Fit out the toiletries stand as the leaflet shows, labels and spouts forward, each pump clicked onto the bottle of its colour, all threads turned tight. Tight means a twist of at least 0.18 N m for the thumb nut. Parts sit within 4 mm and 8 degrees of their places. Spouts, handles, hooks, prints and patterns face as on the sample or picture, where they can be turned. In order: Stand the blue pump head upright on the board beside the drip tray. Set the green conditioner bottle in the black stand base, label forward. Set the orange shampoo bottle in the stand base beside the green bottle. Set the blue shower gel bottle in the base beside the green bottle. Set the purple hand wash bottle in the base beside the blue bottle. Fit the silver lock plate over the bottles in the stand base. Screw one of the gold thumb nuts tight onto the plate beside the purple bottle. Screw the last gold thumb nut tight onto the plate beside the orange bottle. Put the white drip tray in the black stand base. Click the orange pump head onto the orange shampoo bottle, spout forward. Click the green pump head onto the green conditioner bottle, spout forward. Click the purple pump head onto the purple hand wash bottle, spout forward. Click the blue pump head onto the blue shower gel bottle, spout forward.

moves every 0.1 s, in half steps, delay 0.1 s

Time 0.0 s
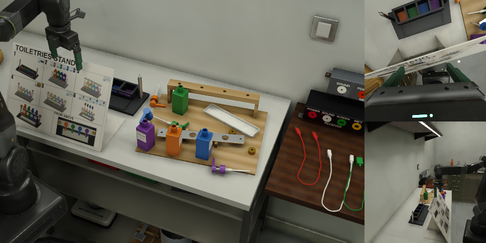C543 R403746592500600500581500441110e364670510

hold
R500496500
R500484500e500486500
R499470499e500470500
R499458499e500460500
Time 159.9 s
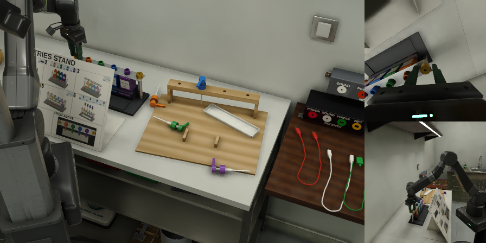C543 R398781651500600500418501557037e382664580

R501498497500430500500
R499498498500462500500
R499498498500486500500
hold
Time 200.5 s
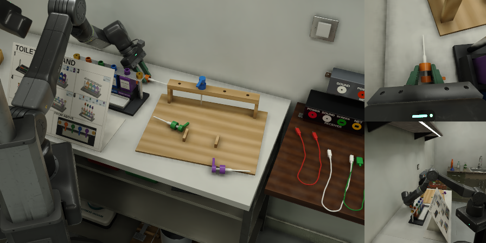C543 R467809653550583476458500409030e408700604

hold
hold
hold
R499486498
R498474497
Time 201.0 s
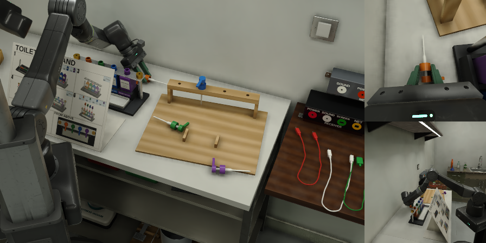C543 R467809652551583476457500410028e408700604

R495452496
R491430497
R478408493
R466398489502498503500
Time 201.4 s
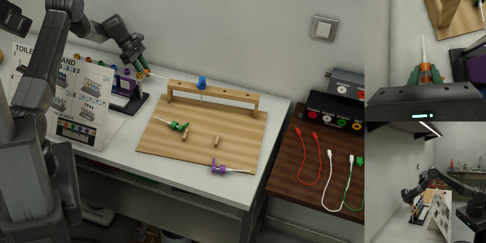C543 R466797652551583476457500410028e405690599

R454410490507498524500
R448432492511496548500
R441446492516494562500
R430448490519494567500
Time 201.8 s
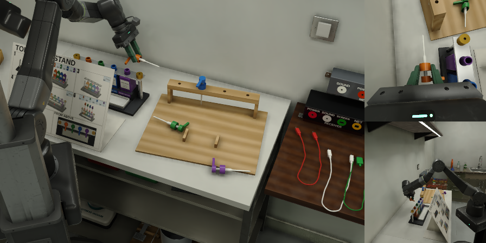C543 R456780650530594482460496408028e404675588

R416442490520494569500
R408436490520494569500
R407432488522494567500
R407428488525494568500
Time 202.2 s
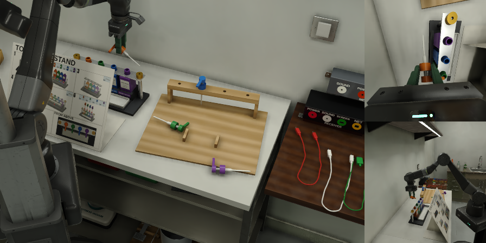C543 R438768648482598497468492406028e407665577

R406426487525494568500
R411426486525494568500
R420432489525494565500
R433444490523496559500
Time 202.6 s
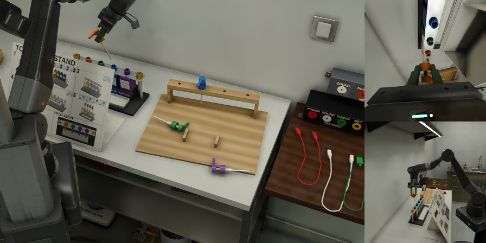C543 R418752646438578512476496403028e411660570

R448468492518498544500
R464494493511498526500
R479514495
R492520496
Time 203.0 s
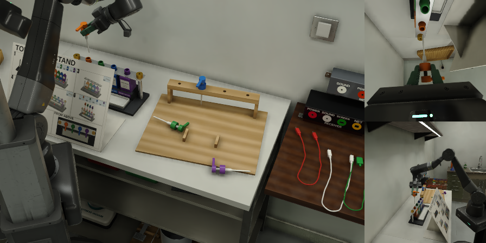C543 R409747645420557518478500402028e413660569

R498514497
R498506497
R498502497
hold
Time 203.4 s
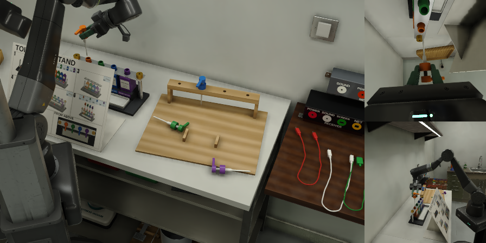C543 R408750645419556518478500402028e413661570

hold
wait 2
R503504501501500502500
R505510504
R504518502
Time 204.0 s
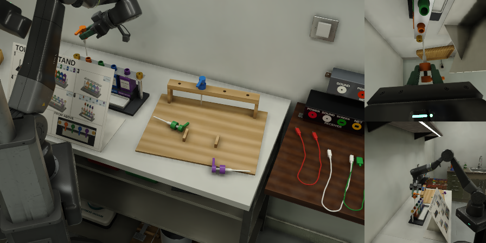C543 R409751645419556518478500402028e414662571

R500522500500498500500
R499530498
R499540498500500500500
R498550497
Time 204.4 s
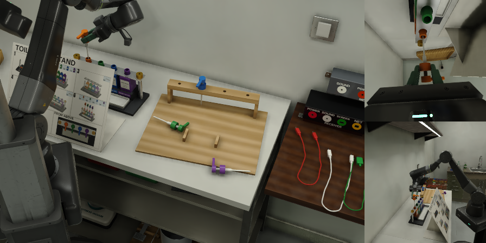C543 R409757646419556518479500402028e416666575

R498556497
R499556498
R498552497
R498538497
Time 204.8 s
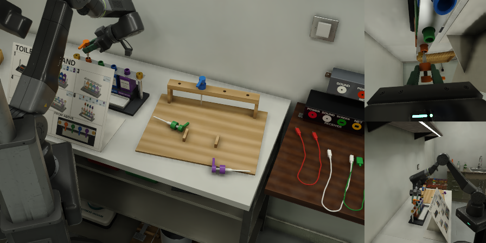C543 R409770646419555518479500402029e419672580

R498524497
R499516498
R499514498
R499508498
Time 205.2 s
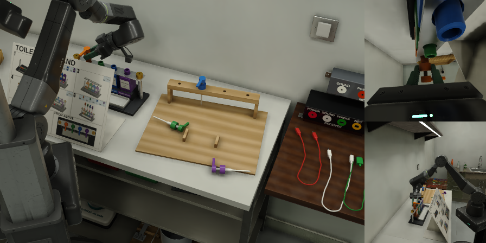C543 R409775646419555518479500402029e420674582

R498504497
hold
R499498498
hold
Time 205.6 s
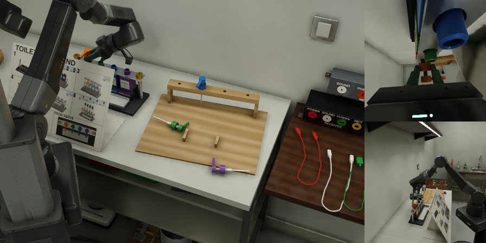C543 R409776646419556518479500402030e420675582

hold
R499498496500500500493
R499502496
R499504496
R498506497500502500504
R498506497
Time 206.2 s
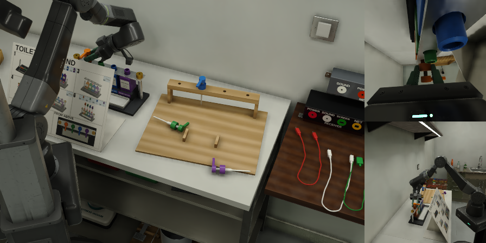C543 R409777645419555518479500402029e420675582

R498506497
R499506498
R499508498
R499512498
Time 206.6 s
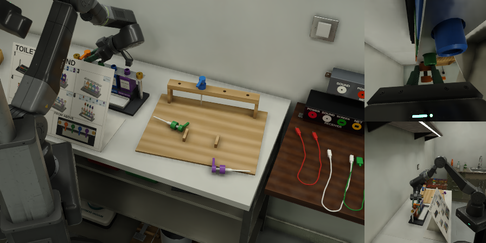C543 R409778645419555519478500402029e420676583

R498516497
R498518497
R499522498
R498524497
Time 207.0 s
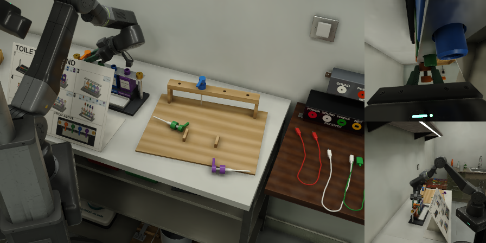C543 R409778645418554519478501402029e421676583

R498500501500500500500
R497500499498500497500
hold
hold
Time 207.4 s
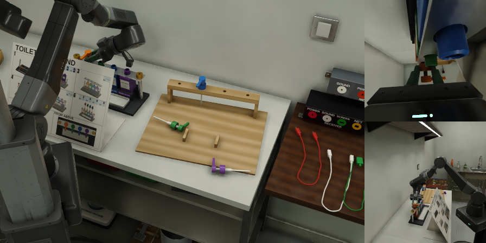C543 R409778646418555519478500402029e420676583

hold
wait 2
R498498494499500498500
R498494494
hold
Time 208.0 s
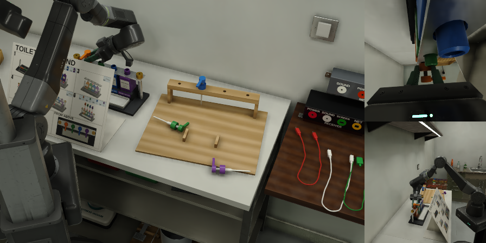C543 R409778645419555519478500402029e420675583

hold
R499496498
hold
hold
R498498497
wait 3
R499498498500500500516
hold
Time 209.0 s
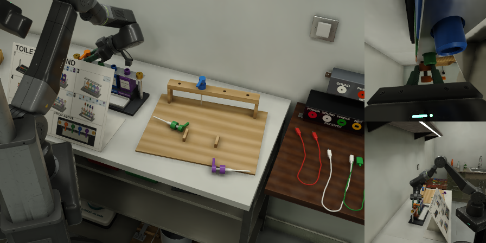C543 R409778645419556518478500402029e420675583

hold
hold
R502496496
R511490495
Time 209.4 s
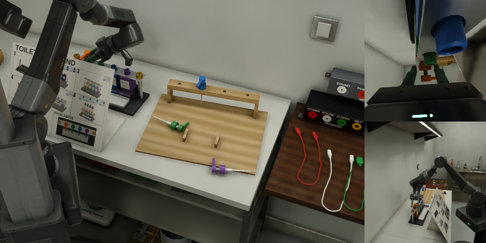C543 R409778645419556518478500402045e420675582

R520478494
R522458493
R525450487505496497500
R534460475519486492500
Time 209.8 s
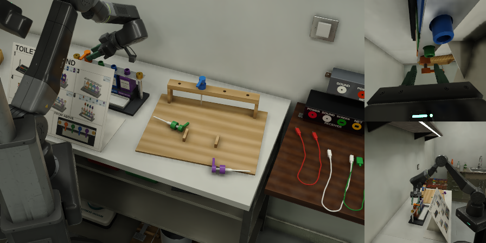C543 R414770644419556518479502402045e421671579

R544478462534476486500
R557496452547468480500
R565508446552464477500
R565510443554462476500
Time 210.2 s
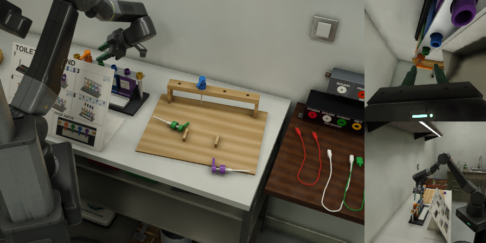C543 R426769635423561520503534406045e425668572

R565510443552460477500
R565510443551458475500
R565512443551456475500
R567510442550456473500
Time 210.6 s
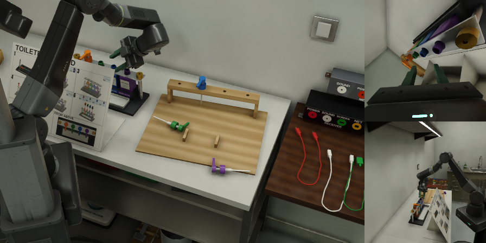C543 R441771623428566522537563432045e431667566

R568510444550456473500
R566510445548454472500
R566510445547454473500
R565510443545454474500
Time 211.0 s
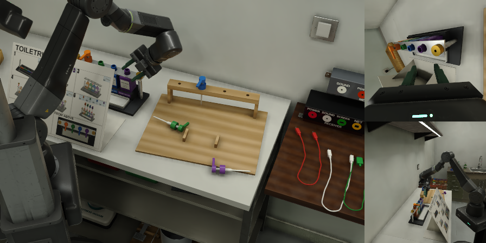C543 R456774611434572524567570475045e437666560

R565510443544452472500
R566510445543450471500
R566510445543450471500
R566510445543450471500
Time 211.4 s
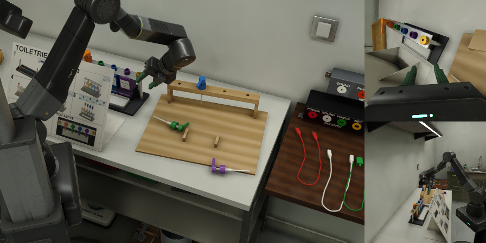C543 R471776599441576526580555523045e443667554

R566510445540450470500
R566512445538448471500
R560512449538448471500
R548510460537448470500
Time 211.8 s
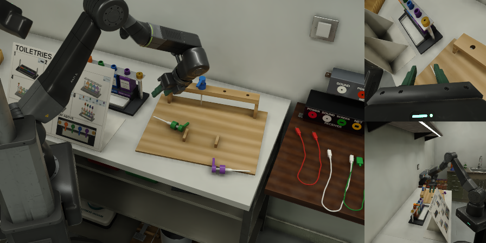C543 R486779587447580528572524565045e450669548

R539514468531452471500
R537528470523466480500
R534544472514480488500
R525556476
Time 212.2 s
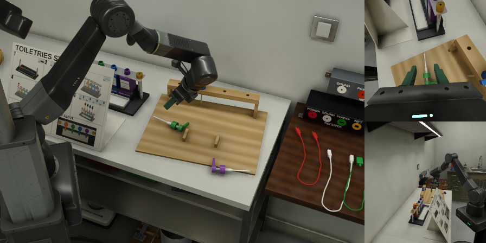C543 R494785580452583529553501585045e455673545

R513556487
R504542495
R499526498
R497512499
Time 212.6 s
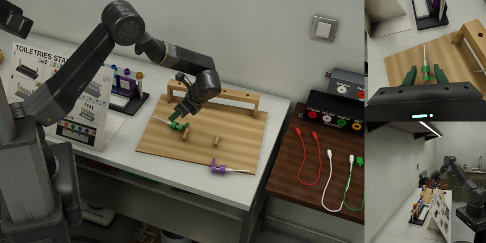C543 R496795578452583529553500585045e460679546

R497506499
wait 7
R498498501
hold
hold
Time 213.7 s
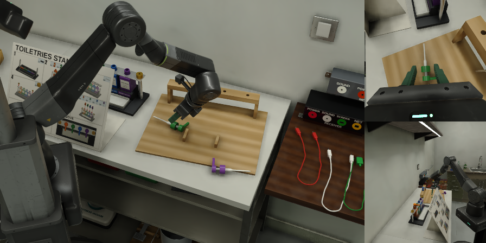C543 R496795579452583529553500585045e460679546

hold
R497510499
R497522499
R498536501
R500546500
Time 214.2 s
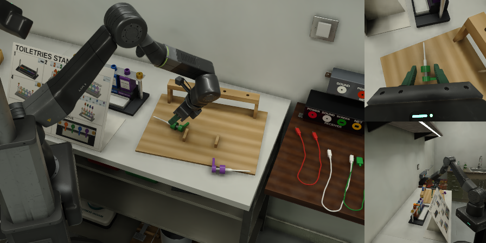C543 R496800579452583529553500585045e462682547

R497542499
R497530499501500497497
R499516498501500497496
R499506498
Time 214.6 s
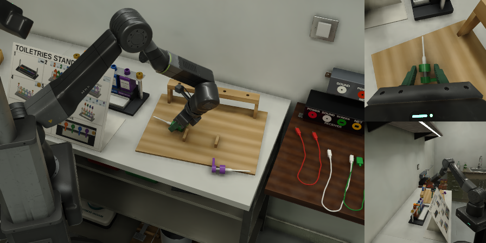C543 R496807579453583530553500585045e465686548

hold
R498500501500500500497
hold
R497498499500500500497
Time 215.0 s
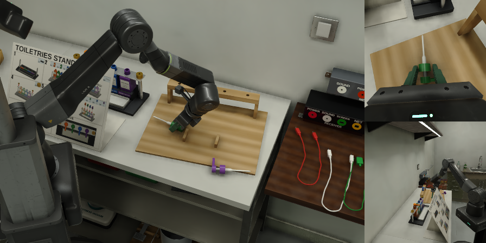C543 R496808579453583530553500585038e465686549

hold
R499498498500500500497
hold
R498500501500500500497
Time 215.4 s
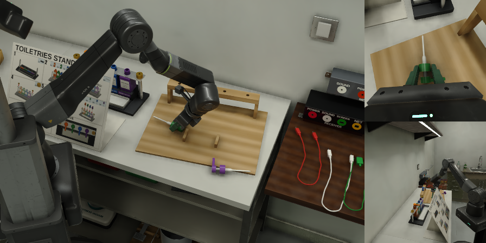C543 R496807579453583530553500585032e465686548

hold
R497500499500500500497
hold
hold
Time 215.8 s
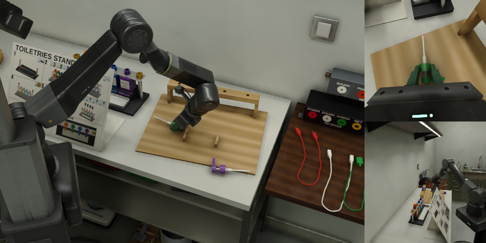C543 R496807579453583530553500585028e465686548

hold
R497490499
R496478501
R493456507498502501500
R489442515493508505500
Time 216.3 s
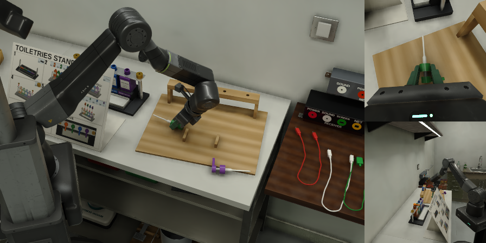C543 R495803579453583530554500584028e463683548

R481438525485524513500
R473440535474540522500
R470438545466550528500
R465432551463552530500
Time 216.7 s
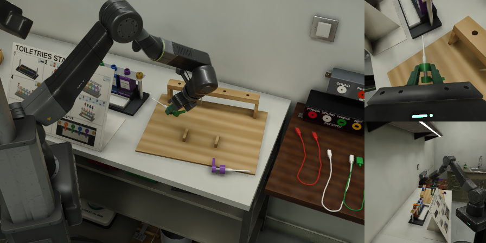C543 R491789586448581528572523565028e456677550

R458428555463550530500
R451428556462550529500
R444434556459552528500
R438440555457552529500
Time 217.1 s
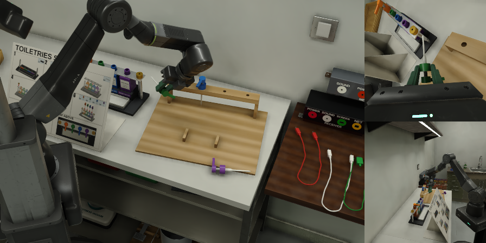C543 R481774599442577526581553524028e448670553

R439450549457550529500
R443460544457548529500
R437464543456548528500
R430464546455548526500
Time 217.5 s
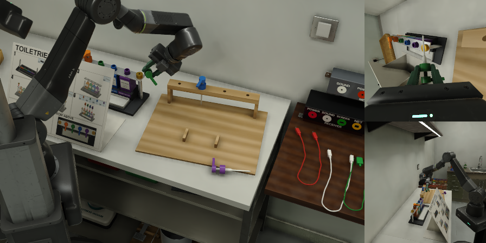C543 R468765609435572524568569475028e440667557

R423462548453546527500
R423464548453544527500
R425464546452544526500
R425462546452544526500
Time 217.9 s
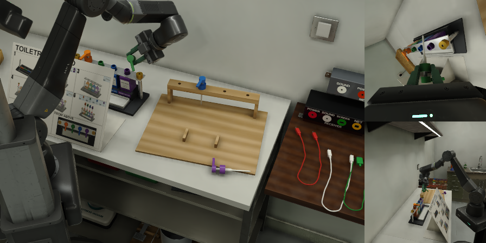C543 R451757620429567522538562432028e432663560

R425462546450542527500
R425464546449540525500
R426464548448540523500
R427464545446540524500
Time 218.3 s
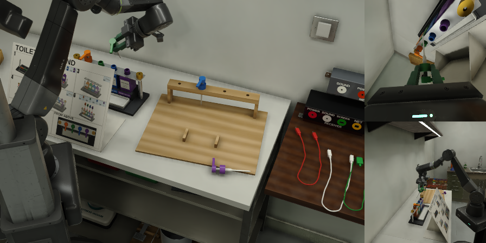C543 R435750631424562520504535406028e424661563

R438470537449538525500
R452478528454532522500
R464496522470520513500
R471514518487510506500
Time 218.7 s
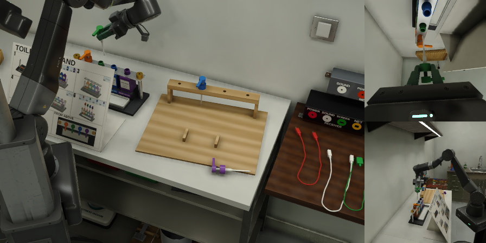C543 R424746638419556518479502402028e420661566

R481522508
R491522501
R497514499500500500500
R499506498
